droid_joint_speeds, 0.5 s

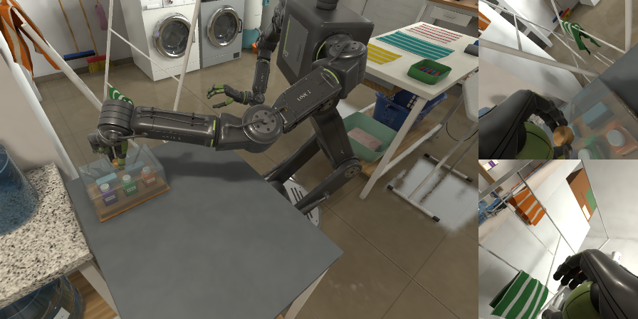R joints -5 55 -70 103 -98 -82 134, 336 -259 819, 91 -1 -42, 42 -1 91, 45, tips 15 17 125, 21 77 125, 4 77 125, -12 77 122, -28 79 110. L joints 73 31 -53 47 87 -72 -60, 661 255 974, 12 6 -99, -45 89 0, 21, tips 15 -26 124, 25 -63 126, 6 -62 126, -10 -43 56, -22 -42 51. Torso joints 448. Base. Camera 471 817 1495, -19 -69 -70, -98 20 6

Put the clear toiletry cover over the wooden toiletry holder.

[0.00, 0.00, 0.00, 0.00, 0.00, 0.00, 0.00, 0.53, 0.000, 0.000, 0.000, 0.000, 0.000, 0.000, 0.000, 0.000, 0.000, 0.000, 0.000, 0.000, 0.000, 0.000, 0.000, -0.01, 0.00, 0.00, 0.01, 0.00, 0.00, 0.01, 0.57, -0.004, 0.083, 0.019, 0.006, -0.058, 0.007, 0.000, -0.063, 0.012, 0.000, 0.001, 0.004, -0.002, 0.000, 0.001, 0.000, 0.000, 0.000, 0.000]
